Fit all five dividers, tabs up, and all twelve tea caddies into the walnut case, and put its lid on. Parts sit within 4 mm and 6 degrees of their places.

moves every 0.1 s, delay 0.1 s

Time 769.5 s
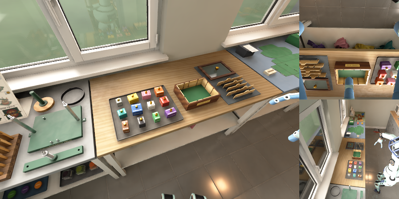C552 R623596305500600500401500516142t500418647i571541647m429541647e564510246 E509551

hold
B502499502
B508495507
B517489515
B526484522
B534480529
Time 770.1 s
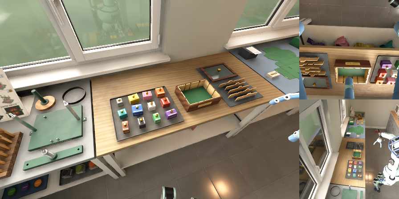C551 R623595305500600501401500516142t500418647i571541647m429541647e563510245 E509551

B541476535
B546473540
B551471544
B555469546
B558467549
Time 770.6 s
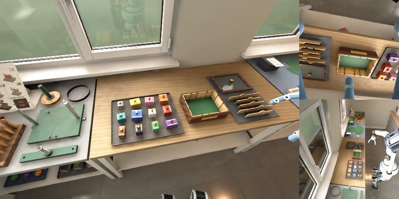C551 R623596305500600500401500516142t500418647i571541647m429541647e562510243 E509551

B558467550
B557468549
B556468548
B553470545
B550472543
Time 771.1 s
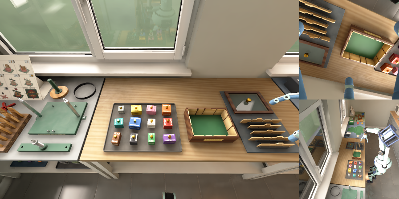C552 R623596305500600500401500516142t500418647i571541647m429541647e563510245 E509551

B544475538
B538478533
B531481527
B523486520
B514491513
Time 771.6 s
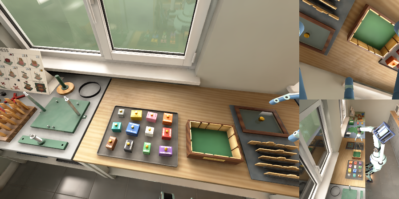C552 R623596305500600500401500516142t500418647i571541647m429541647e562510244 E509551

B506497505
hold
hold
hold
hold
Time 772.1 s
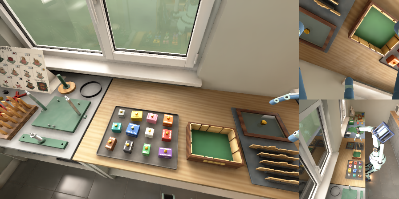C552 R623596305500600500401500516142t500418647i571541647m429541647e564510246 E509551

hold
hold
E499500
E490505
E477512
E471515
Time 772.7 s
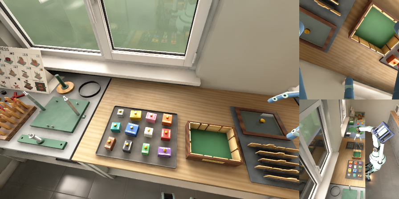C552 R621596308500600500401500514142t500418647i571541647m429541647e563510247 E508552

hold
hold
hold
hold
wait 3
R506506493500502500500t500508500i493496500m507496500
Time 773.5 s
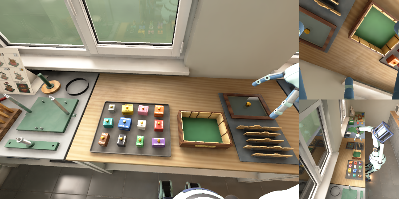C555 R614595319500600500400500505142t500418647i571541647m429541647e562509253 E503554

R514513484500505500500t500512500i490494500m510494500
R522519475500509500500t500511500i490495500m510495500
R527524470500512500500t500508499i491495499m509495499
R528526468500514500500t500506500i492495500m508495500
R529526466500516500500t500505500i497498500m503498500
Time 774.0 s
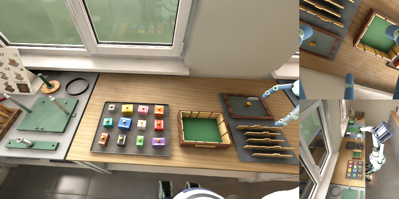C555 R623603309500600501402499517120t500432647i559534647m441534647e564509253 E503554

R529526466499516499500t500505500i497498500m503498500
R529527466499516499500t500502501i490494500m510494500
R528526468499515499500t500500499i498499500m502499500
R527524469499513499500t500503500i495497500m505497500
R522519475500509500500t500502500i504502500m496502500
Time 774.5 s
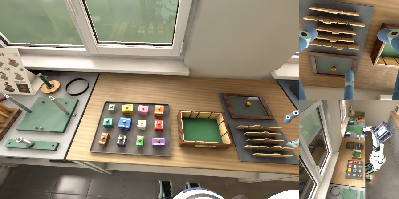C555 R639617291500600500411499546101t500437647i549528647m451528647e573511254 E503554

R515514482500506500500t500501500
R507507492
R502502498
hold
hold
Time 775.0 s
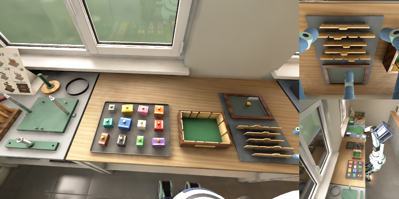C555 R646624283499600500416499554105t500439647i553530647m447530647e579513255 E503554

R501502502t500507500i496498500m504498500
R502504503t500513500i490495500m510495500
R503506504t500512500i490495500m510495500
R504507504i490494500m510494500
R505509505t500503500i490494500m510494500
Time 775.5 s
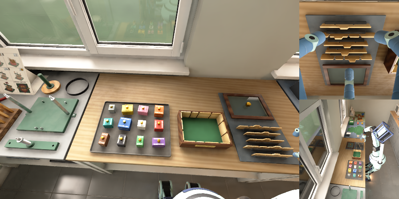C555 R647626284500600500416500554084t500451647i544526647m456526647e581514256 E503554

R506511507t500503500i490494500m510494500
R507514508t500511500i489494500m511494500
R507515508t500512500i489494500m511494500
R508517508t500512500i489494500m511494500
R508518509t500512500i489493500m511493500
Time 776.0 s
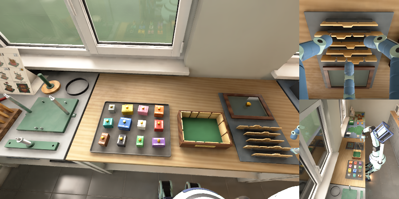C555 R650633288499600500416500554053t500463647i529517647m471517647e587517259 E503554

R508519509t500512500i495497500m505497500
R508518508t500508500i495497500m505497500
R507519507t500505500
R506519506t500503499i494497498m506497498
R506519506500500499500t500509496i487492494m513492494
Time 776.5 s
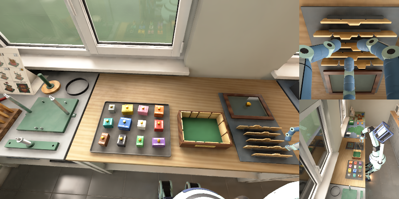C555 R654643292499600500416500554030t500477647i520511647m480511647e594523264 E503554

R504518505t500501500i500499500m500500499
R503515503t500499501i504502501m496502501
R501513502
R500511501i503502501
R500510500
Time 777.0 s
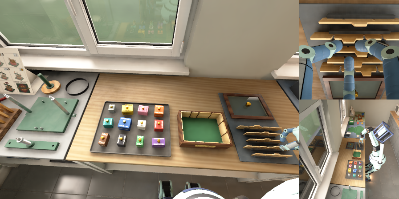C555 R656652294500600500416500554026t500479646i518510646m482510646e600528268 E503554

R500507500m500500501
R500505500
hold
hold
hold
R500504500
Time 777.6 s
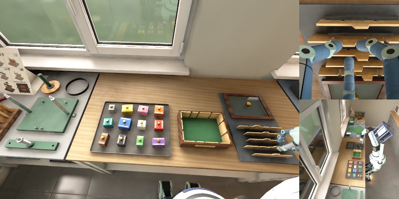C555 R656655294500600500416500554027t500479646i519511646m481511647e601530269 E503554

R500509500
R500513500
R500514500t500504500i496498500m505497500
R500512500
R499509500t500504500i496498500m505497500
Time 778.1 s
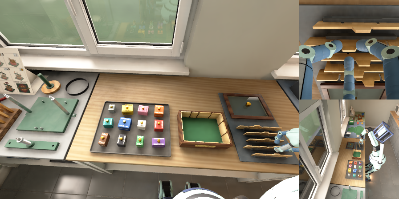C555 R656660294500600500416500554025t500479646i518510647m482510647e604532270 E503554

R500505500t500504500i496498500m505497499
Rt500504500i496498500m505497499
Rt500504500i496498500m505497500
Rt500504500i496497500m504498500
Rt500505500i495497500m499500500
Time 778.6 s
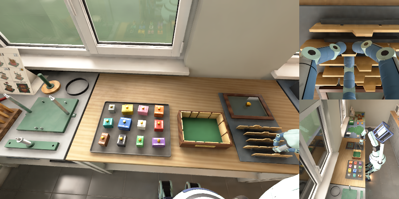C555 R656662295500600500416500554010t500486646i512507647m490506647e605534271 E503554

Rt500505500i497499500
Rt500505500i500501500
Rt500506500m501500500
Rt500505498i493496497m507496497
Rt500513491i480488487m520489487
